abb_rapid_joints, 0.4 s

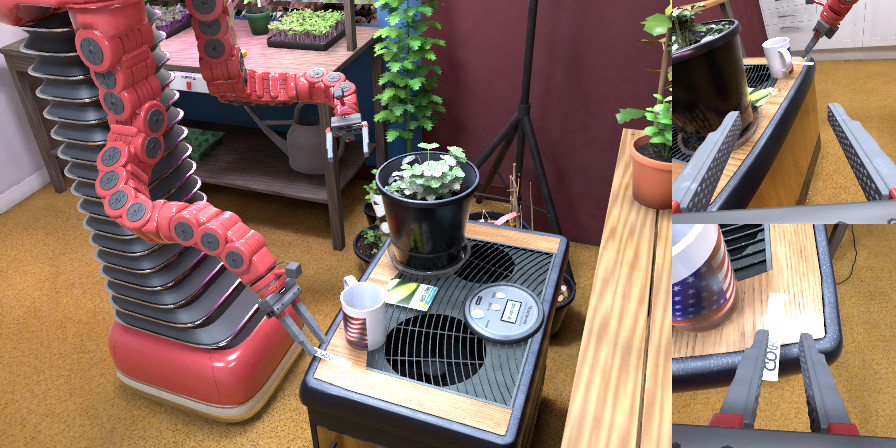R joints 2 0 29 25 -134 19 17, 599 -352 598, 64 -10 -76, -15 -99 1, 28. L joints 24 0 28 24 -48 29 -92, 456 162 737, 40 -89 -23, -92 -39 -10, 80. Torso joints 523. Camera 1084 -1147 1499, -38 74 -56, 91 41 -8
T_ROB_R: MoveAbsJ [1.7,0.4,28.5,24.6,-133.6,18.9,16.5], vmax, fine, tool0;
T_ROB_R: g_MoveTo 27.9;
T_ROB_L: MoveAbsJ [24.0,0.2,27.6,23.5,-48.1,29.1,-92.3], vmax, fine, tool0;
T_ROB_L: g_MoveTo 80.0;
Set_torso [523.1];

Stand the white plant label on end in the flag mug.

T_ROB_R: MoveAbsJ [5.3,-1.0,29.5,26.9,-134.4,19.3,21.4], vmax, fine, tool0;
T_ROB_L: MoveAbsJ [24.0,0.2,27.6,23.5,-48.1,29.0,-92.3], vmax, fine, tool0;
